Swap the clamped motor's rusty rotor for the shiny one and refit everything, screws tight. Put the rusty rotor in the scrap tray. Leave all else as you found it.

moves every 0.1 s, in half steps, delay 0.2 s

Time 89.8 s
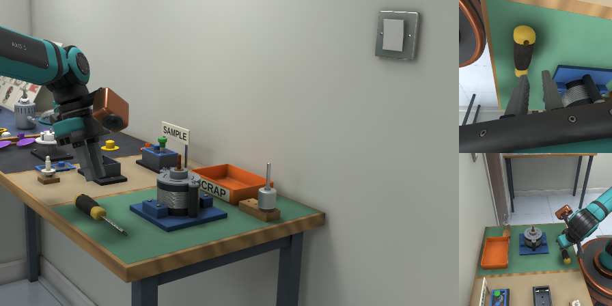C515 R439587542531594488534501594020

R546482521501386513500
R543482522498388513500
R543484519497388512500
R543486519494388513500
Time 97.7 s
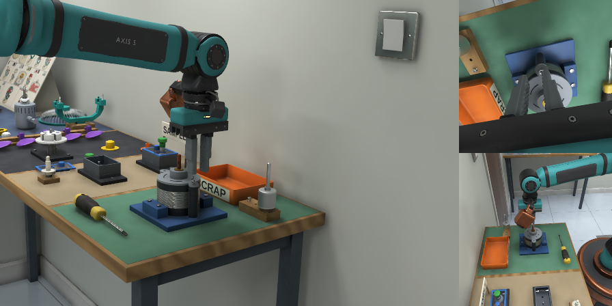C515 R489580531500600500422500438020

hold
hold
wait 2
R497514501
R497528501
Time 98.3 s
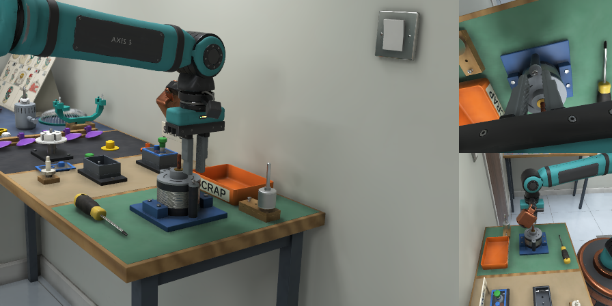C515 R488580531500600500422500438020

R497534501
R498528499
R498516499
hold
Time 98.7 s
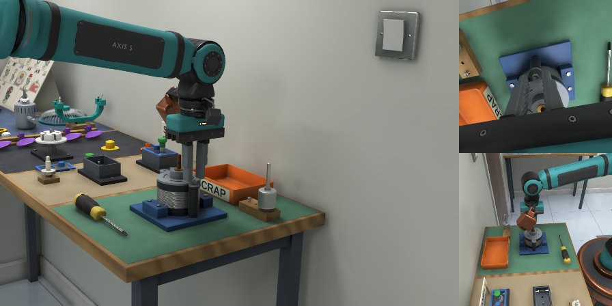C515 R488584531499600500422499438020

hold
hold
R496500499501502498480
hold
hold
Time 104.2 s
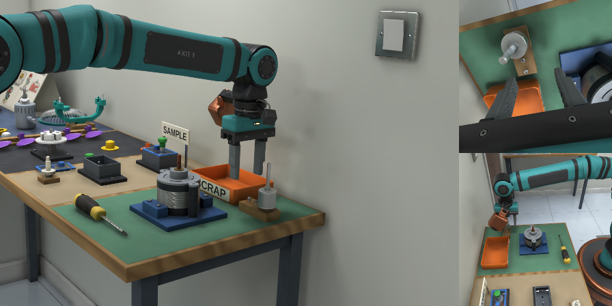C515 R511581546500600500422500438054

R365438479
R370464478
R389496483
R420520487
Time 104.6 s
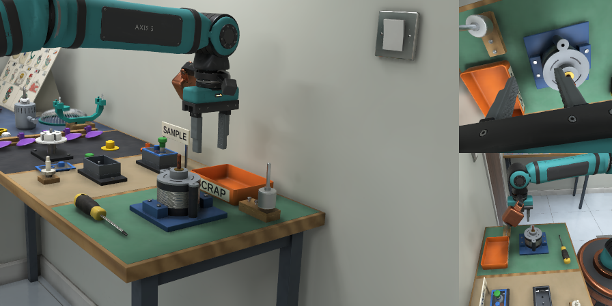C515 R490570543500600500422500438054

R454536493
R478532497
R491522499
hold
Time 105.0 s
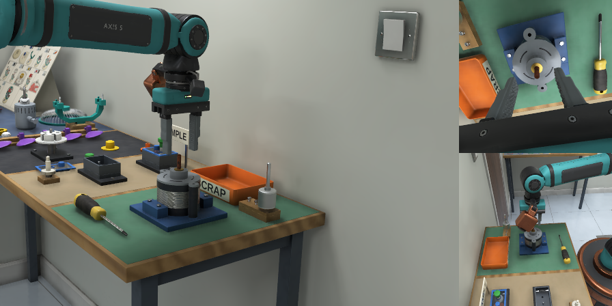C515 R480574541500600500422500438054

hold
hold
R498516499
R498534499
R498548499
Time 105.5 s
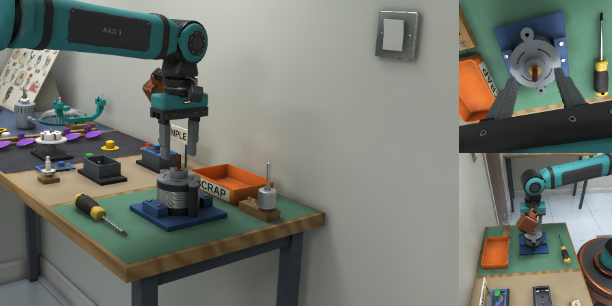C515 R480575541500600500422500438054

R498550499
R498540499
R498528499
hold
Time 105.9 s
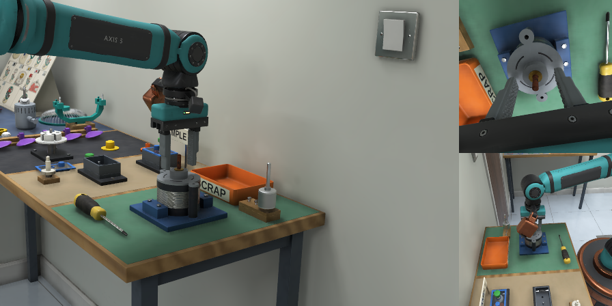C515 R480582541500600500422500438054

hold
hold
R496500499
hold
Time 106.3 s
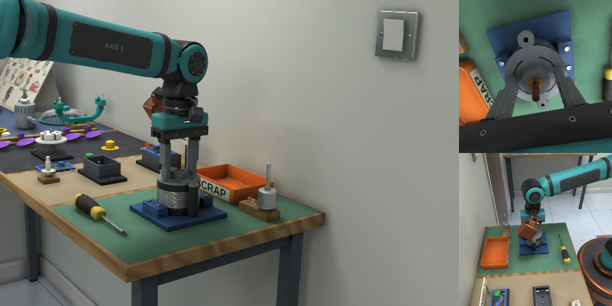C515 R480585541500600500422500438054

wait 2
R498500499501500498460
R498500499501500498460
R498500499500500500460
R497500501500500500490
R497496501500500500490
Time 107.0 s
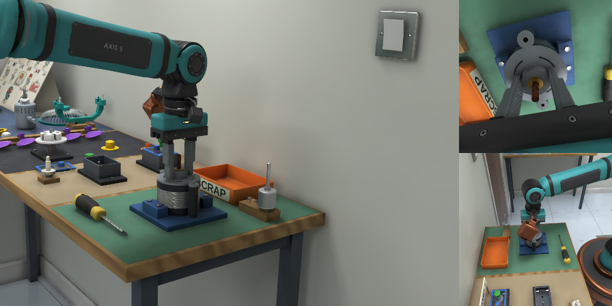C515 R480585541500600500422500438038

R496482499500500500490
R497464498
R497442498
R497428501
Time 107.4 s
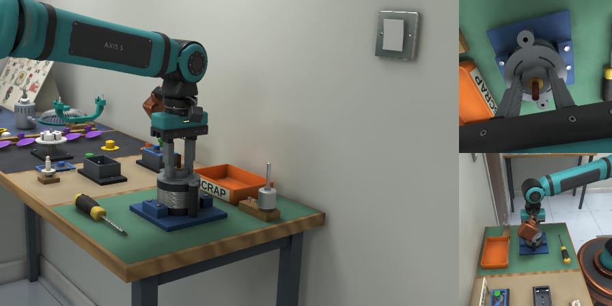C515 R480583541500600500422500438038

R497418501
R496416502
R491422506
R482434517
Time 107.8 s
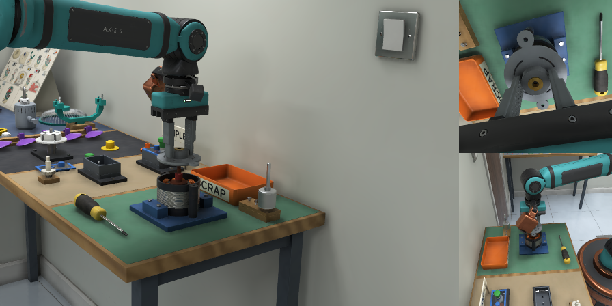C515 R480571541500600500422500438038

R462466542
R443500568
R427534588
R419558595
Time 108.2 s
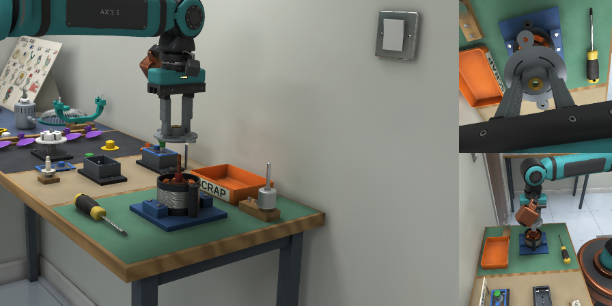C515 R475563547500600500422500438038

R419576595
R423588590
R434596581
R445598564
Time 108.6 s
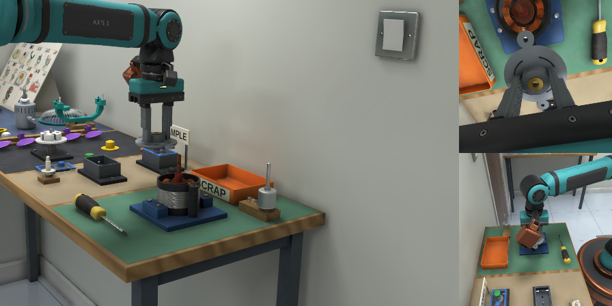C515 R463574563500600499422500438038

R462594542
R478588522
R490572508
R496556502
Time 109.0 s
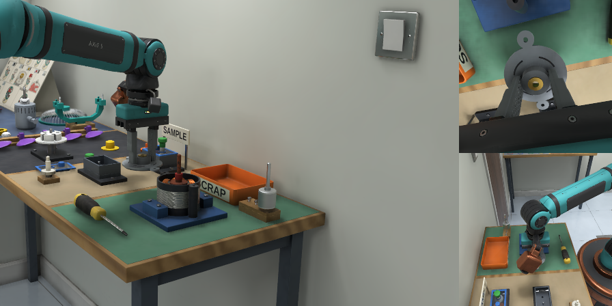C515 R456590571500600499422500438038

R497542501
R498534499
R498532499
R497532498
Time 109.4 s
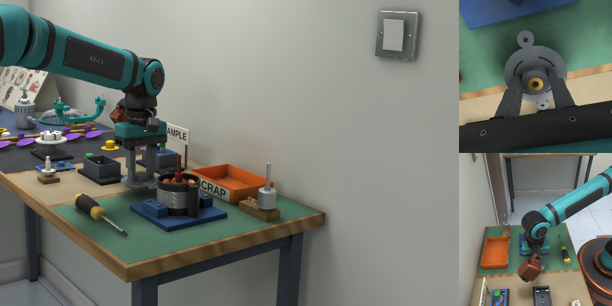C515 R456598572500600500422500438038

R497526501
R497518501
hold
hold
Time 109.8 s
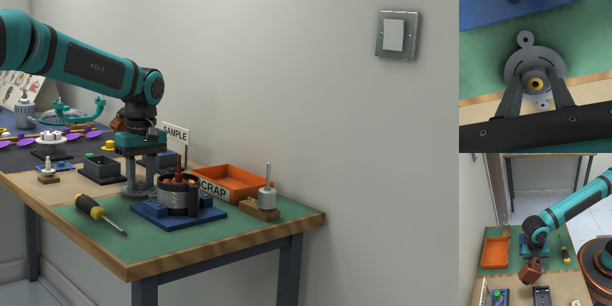C515 R456603572500600500422500438038

hold
R497500498500500500516
hold
hold
hold
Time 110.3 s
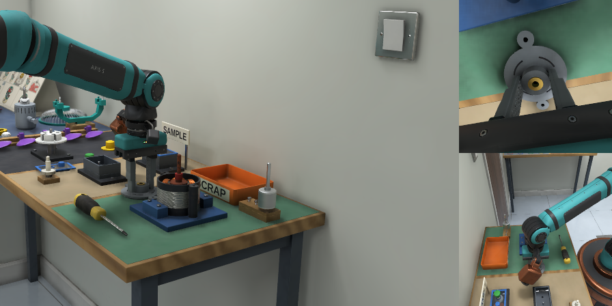C515 R456603572500600500422500438041

R498496499
R499480497
R507458490501500498476
R524432468
R544412441
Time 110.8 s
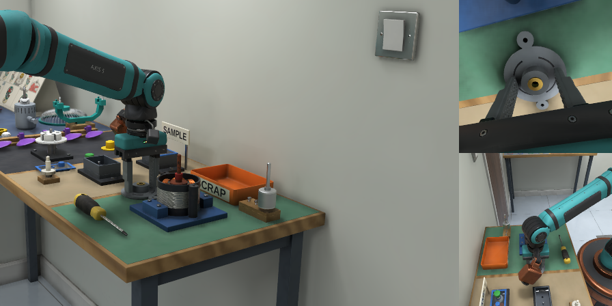C515 R456602572500600500422500438053

R563400417
R573398402
R579402396
R580408395
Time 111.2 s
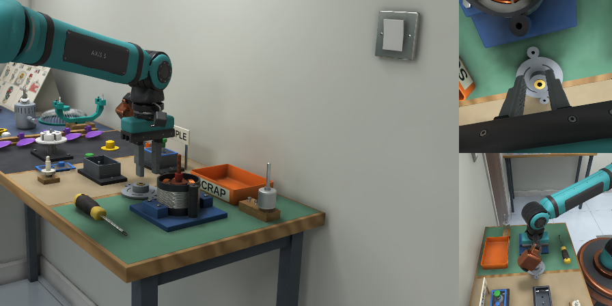C515 R464588562500600501422501438030

R571424408
R556442427
R533466455
hold
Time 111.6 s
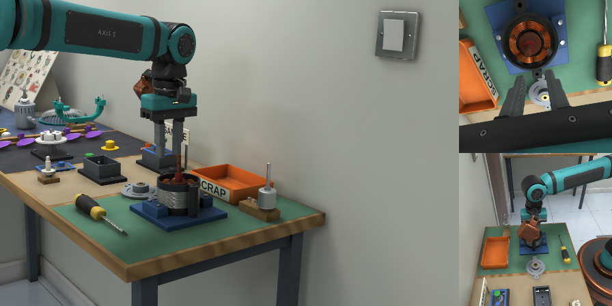C515 R476574546500600501422501438030

hold
hold
hold
R498516499
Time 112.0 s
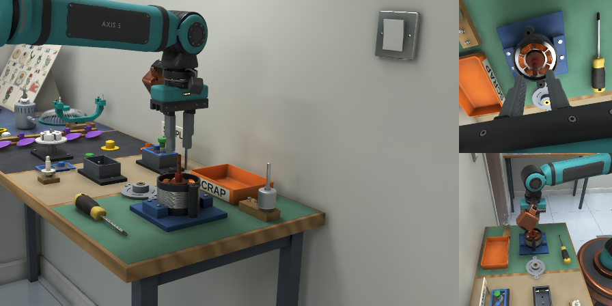C515 R480571542500600500422501438030

R498532499
R499554497
R498566499
R498564499
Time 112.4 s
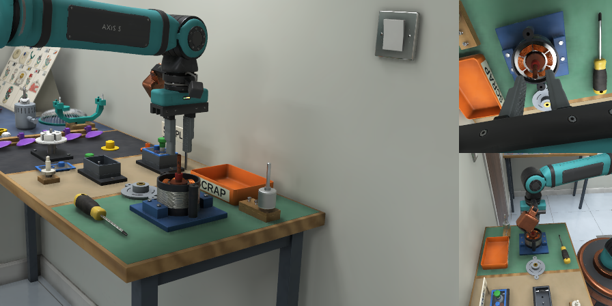C515 R480575541500600500422501438030

R498554499
R498536499
R497524498
R496512499
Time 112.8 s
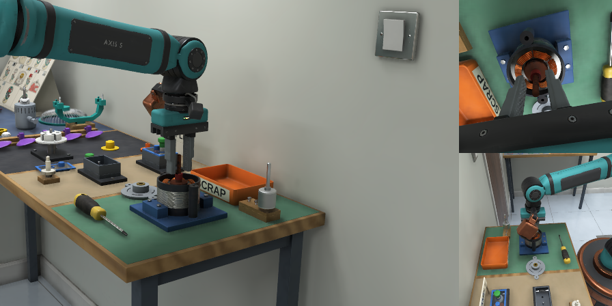C515 R480584541500600500422500438030

hold
hold
hold
R498500499500500500495
hold
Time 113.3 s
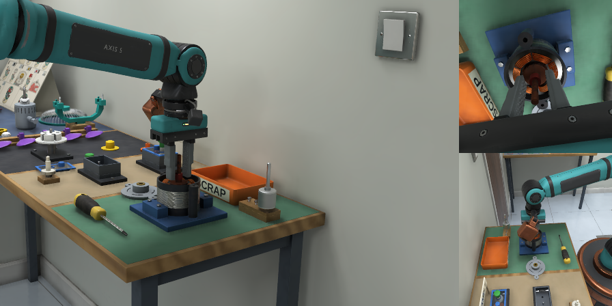C515 R480586541500600500422500438030

R498500499500500500495
hold
R497498501500500500495
hold
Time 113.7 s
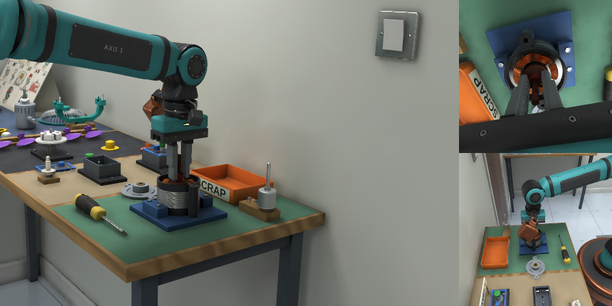C515 R480586541500600500422500438019

R497500501500500500495
hold
R496498499
R496484499
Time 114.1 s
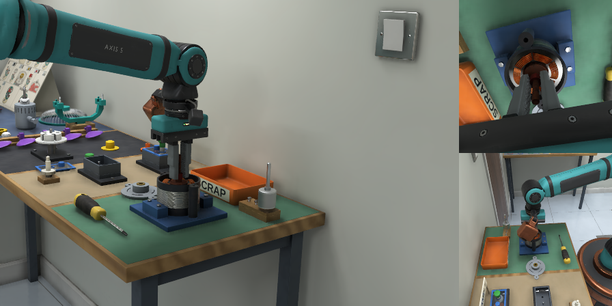C515 R480586541500600500422500438015

R497466501
R498442499
R498428499
R497418498
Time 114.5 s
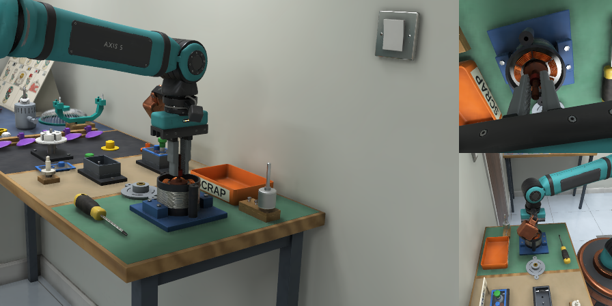C515 R480582541500600500422500438015

R500416500
R516422501
R540434501
R578454499
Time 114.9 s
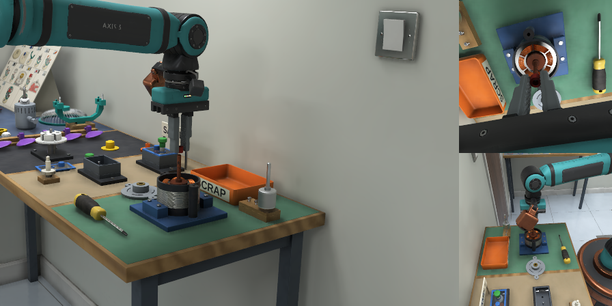C515 R481568541500600500422500438015

R612472498
R634490498
R643506499498502499500
R643520499
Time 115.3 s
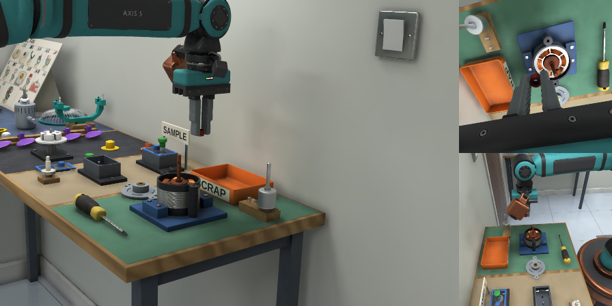C515 R496562541500600500422500438015

R638530498
R618534497
R590530498
R552518498
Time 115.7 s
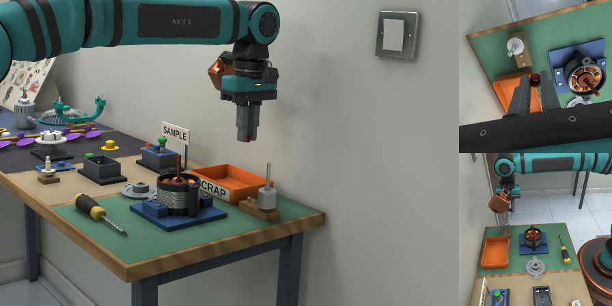C515 R520566541499600500421499438015

hold
hold
hold
R498512499
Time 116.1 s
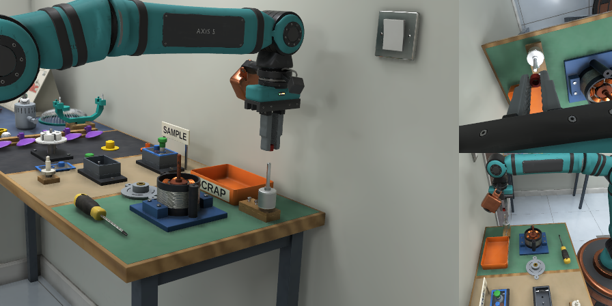C515 R526569541500600500421500438015

R498526499
R498544499
R497554498
R497560498
R497560498
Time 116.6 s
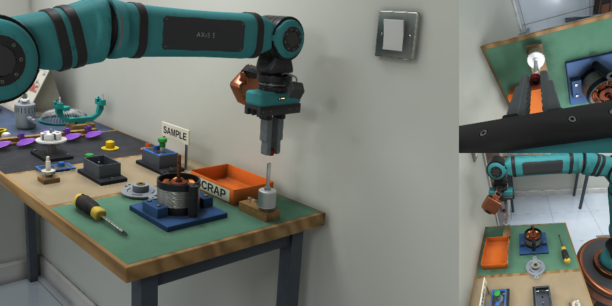C515 R527573541500600500421500438015

R497558501
R497554501
R497542501
R497530498
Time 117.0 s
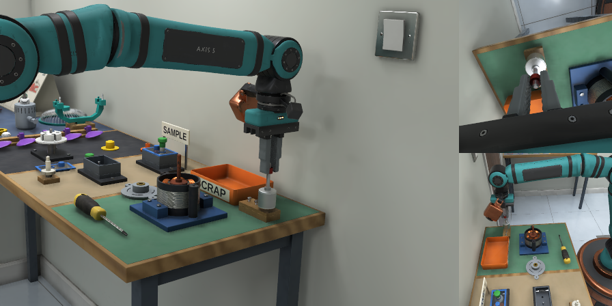C515 R527583541500600500421500438015

hold
hold
hold
R497500501
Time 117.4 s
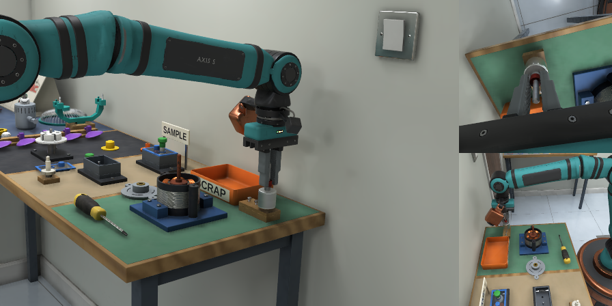C515 R527588541500600500421500438015

hold
hold
hold
R497498498500500500516
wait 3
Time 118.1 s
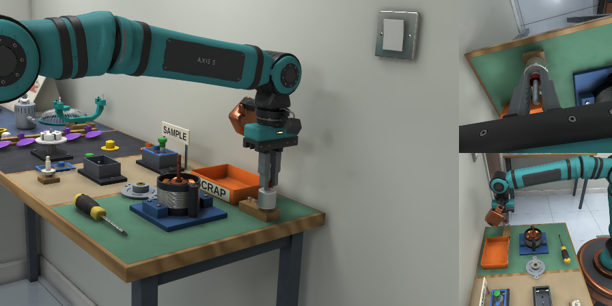C515 R527588541500600500421500438031

R497498501
R497484501
R497466501
R497444501
R498428499
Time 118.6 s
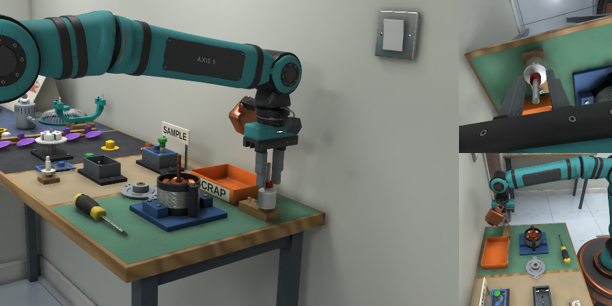C515 R527586541500600500421500438031

R496420499
R493418500
R474426499
R450436500500500500493
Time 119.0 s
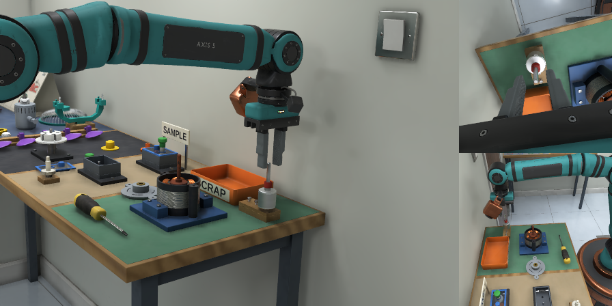C515 R527574541500600500421500438031

R412454499
R380470499
R361488499
R353502500
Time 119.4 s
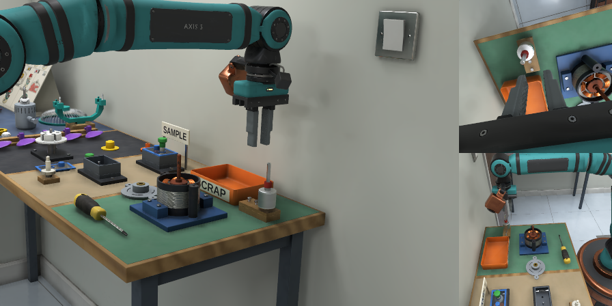C515 R515566541500600500421500438024

R353518500
R357526501
R379530501
R406526500
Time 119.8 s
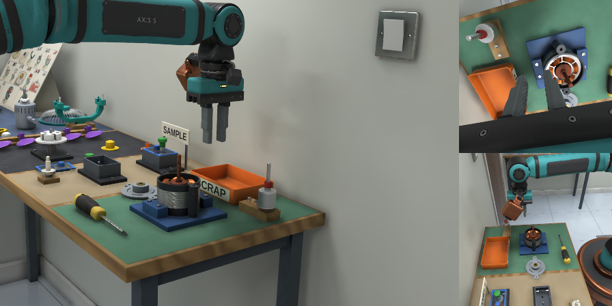C515 R492567541501600500421500438024

R445518499
hold
hold
R496500499
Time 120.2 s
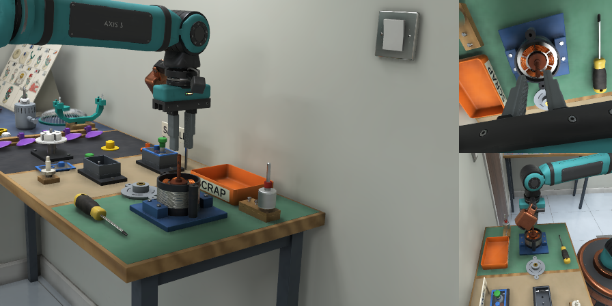C515 R480571541500600500421500438024

hold
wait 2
R497512501
R497524501
R496534499
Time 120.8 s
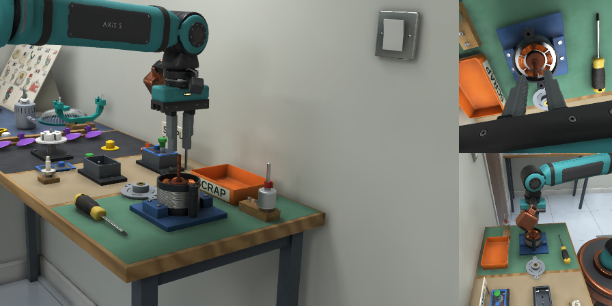C515 R480571541500600500421500438024

R496536499
R496530499
R498522499
R498512499
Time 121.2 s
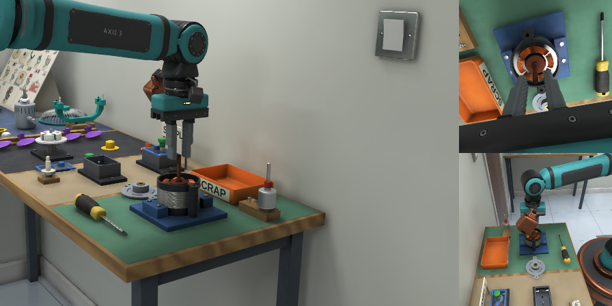C515 R480577541500600500421500438024

hold
hold
hold
R497498501500500500476
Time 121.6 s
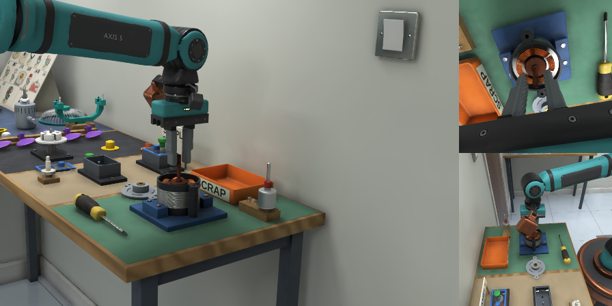C515 R480578541500600500421500438024

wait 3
R496498499
R496484499
R496466499
R497442501
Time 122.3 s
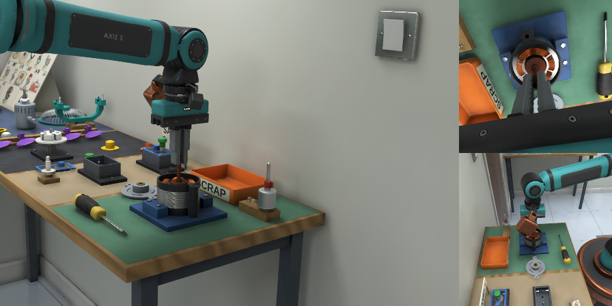C515 R480578541500600500421500438008

R498426499
R498416499
R497414501
R498416506
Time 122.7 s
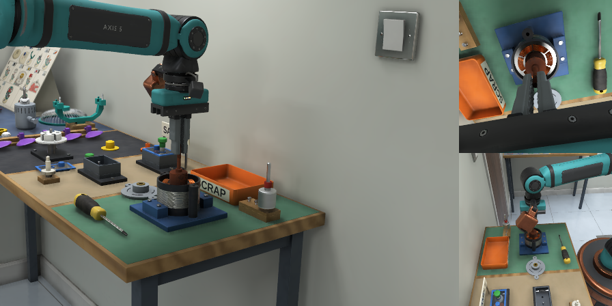C515 R480569541500600500421500438008

R505426518503500502500
R519444547510500507500
R534464578517500511500
R549488607521500516500
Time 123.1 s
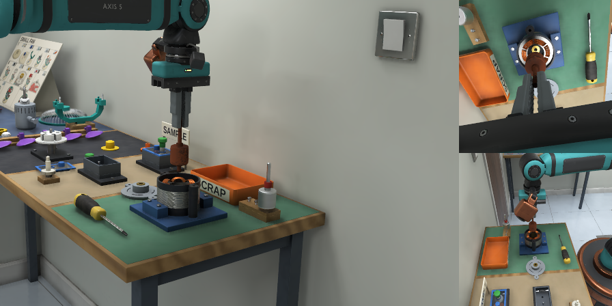C515 R480556543499600501421500438008

R556508622522500517500
R558526625524500518500
R558542623524502518500
R555556619524502518500
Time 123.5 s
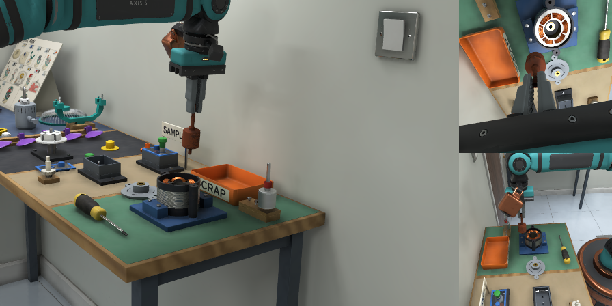C515 R489554560490599512421500438008

R553566612523502516500
R543562594518500512500
R532550572515500510500
R517530543
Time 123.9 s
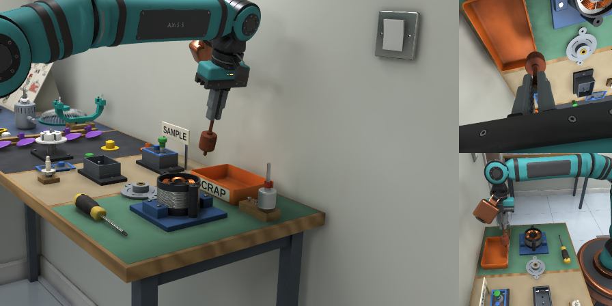C515 R498564579481595525421500439008

hold
hold
hold
R498510499
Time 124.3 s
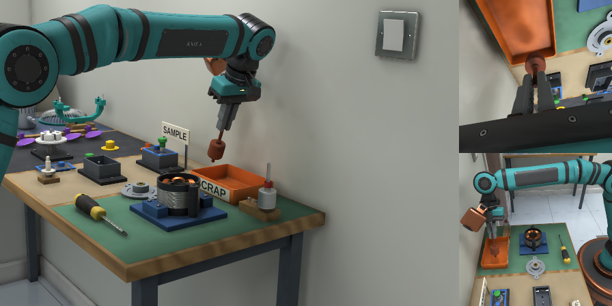C515 R502569587477593529421500439008

R498526499
R498544499
R498554499502500501500
R497556498
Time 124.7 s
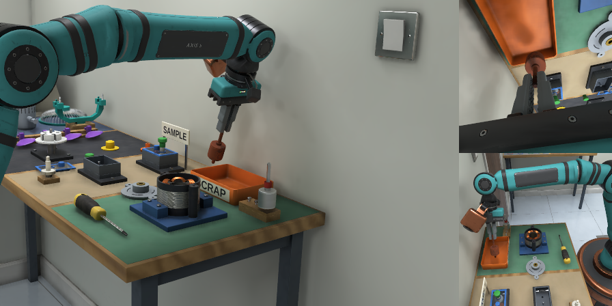C515 R502572587478593529421500439008

R498550499
R496536499
R497520501
hold
